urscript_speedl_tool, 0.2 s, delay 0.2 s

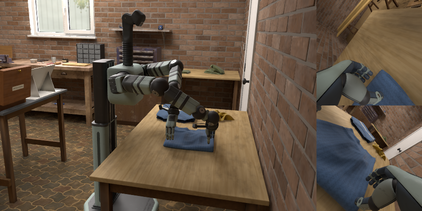R 283 571 1449, 4 99 16, 20 -17 96, 43, tips 13 12 104, 18 67 105, 3 67 105, -10 67 102. L 74 571 1493, 3 99 15, 22 -15 96, 42, tips 13 -12 105, 18 -67 106, 3 -67 105, -11 -68 102. Base. Camera 1438, 1 26 97, 100 -2 0

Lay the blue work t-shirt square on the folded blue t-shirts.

speedl(in_tool([-0.001, -0.005, 0.000, 0.00, 0.00, 0.00]), a=5) # right
rq_move(119) # right
set_thumb([0.000, 0.000, 0.000]) # right
set_index([0.000, 0.000, 0.000]) # right
set_middle([0.000, 0.000, 0.000]) # right
set_ring([0.000, 0.000, 0.000]) # right
speedl(in_tool([-0.001, -0.004, 0.001, 0.00, 0.00, 0.00]), a=5) # left
rq_move(122) # left
set_thumb([0.000, 0.000, 0.000]) # left
set_index([0.000, 0.000, 0.000]) # left
set_middle([0.000, 0.000, 0.000]) # left
set_ring([0.000, 0.000, 0.000]) # left
set_base([0.000, 0.000, 0.00])
